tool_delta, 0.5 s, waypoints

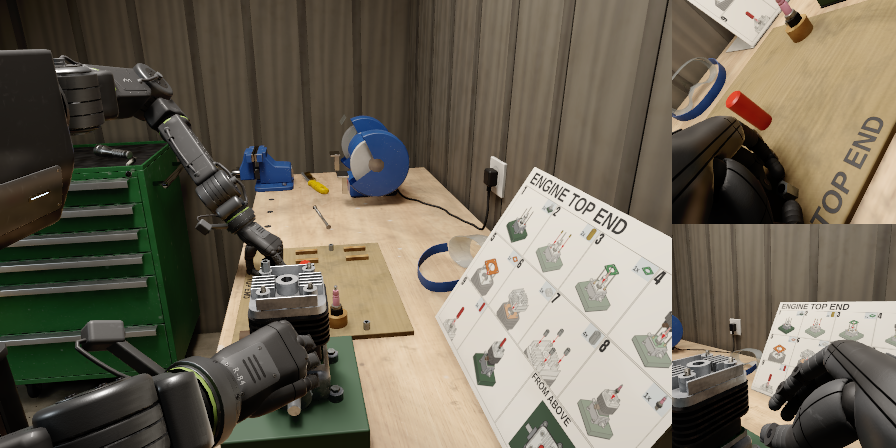R -73 287 401, -4 63 78, 87 -36 34, 11, tips 13 27 105, 18 51 105, 3 51 105, -10 52 102, -23 53 92. L -158 453 896, 0 100 0, -95 0 32, 12, tips 14 -22 91, 14 -57 92, 5 -36 62, -9 -34 55, -18 -33 50. Base. Camera 462, -1 35 94, 100 4 0

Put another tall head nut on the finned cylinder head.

R500500500i500501500m500500500r500500500l500500500 L501500501500500500492t501495500i500507500m500500500r500500500l500500500 B500500500
